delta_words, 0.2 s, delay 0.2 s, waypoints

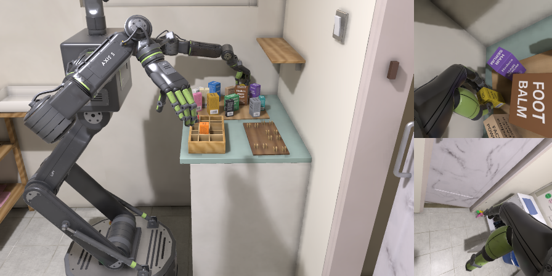R -79 364 860, -1 100 -1, 80 0 -60, 96, tips 15 -12 123, 21 106 124, 4 106 125, -13 107 122, -28 104 102. L 189 635 1885, -6 99 11, -89 0 -46, 26, tips 16 -27 124, 21 -68 126, 4 -67 127, -10 -40 66, -21 -39 60. Base. Camera 708, 0 45 89, 100 0 0

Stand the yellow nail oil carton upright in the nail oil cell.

R right 0 ccw 1t500500500 L left 10 up 70 near 20 cw 12 close 15t501483495i500509498m500506496r500499499l500500500 B500501500
